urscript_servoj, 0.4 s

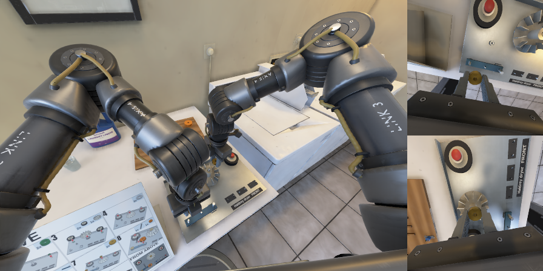R joints 115 8 -124 110 -53 13 -112, 469 -88 131, 0 0 -100, -86 -51 0, 27. L joints 107 -7 -102 134 -68 3 74, 289 20 131, 0 0 -100, 42 -91 0, 28. Torso joints 772. Base. Camera 132 -6 612, 72 -7 -69, -9 -100 0
servoj([2.0073, 0.1383, -2.1707, 1.9255, -0.9269, 0.2344, -1.9462]) # right
rq_move(192) # right
servoj([1.8736, -0.1138, -1.7858, 2.3455, -1.1869, 0.0463, 1.2938]) # left
rq_move(190) # left
set_torso([0.772])
set_base([0.000, 0.000, 0.0000])

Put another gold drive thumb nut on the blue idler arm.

servoj([2.0079, 0.1430, -2.1717, 1.9272, -0.9260, 0.2338, -1.9492]) # right
rq_move(206) # right
servoj([1.8734, -0.1174, -1.7853, 2.3394, -1.1874, 0.0494, 1.2917]) # left
rq_move(209) # left
set_base([-0.009, 0.000, 0.0721])
